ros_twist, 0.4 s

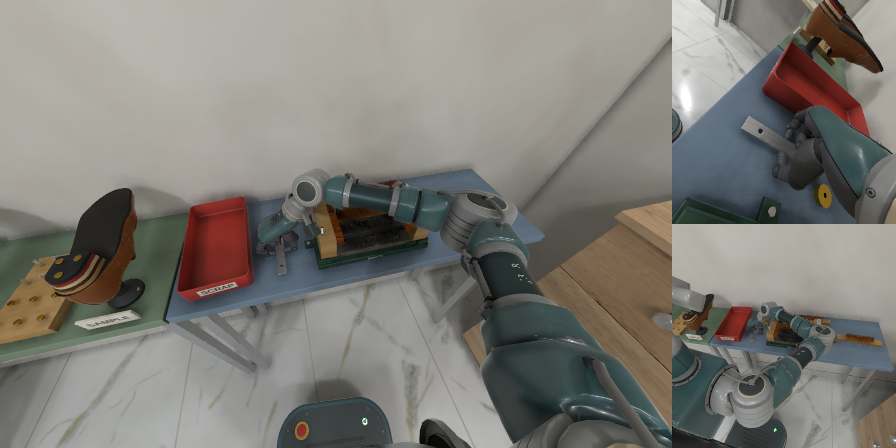R 488 102 796, 0 1 -100, -12 99 1, 9, tips 17 30 106, 19 62 108, 6 45 63, -10 43 56, -22 42 51. Base. Camera 132 -10 1299, 66 -7 -75, -11 -99 0

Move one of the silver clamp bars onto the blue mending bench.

twist: {linear: {x: 0.000, y: 0.000, z: 0.000}, angular: {x: 0.00, y: 0.00, z: 0.00}}
gripper: {position: 0.012}
thumb: {thumb_x: 0.001, thumb_y: -0.012, thumb_z: 0.005}
index: {index_x: -0.002, index_y: 0.022, index_z: 0.007}
middle: {middle_x: 0.000, middle_y: 0.000, middle_z: 0.000}
ring: {ring_x: 0.000, ring_y: 0.000, ring_z: 0.000}
little: {little_x: 0.000, little_y: 0.000, little_z: 0.000}
cmd_vel: {linear: {x: 0.000, y: 0.000}, angular: {z: 0.000}}
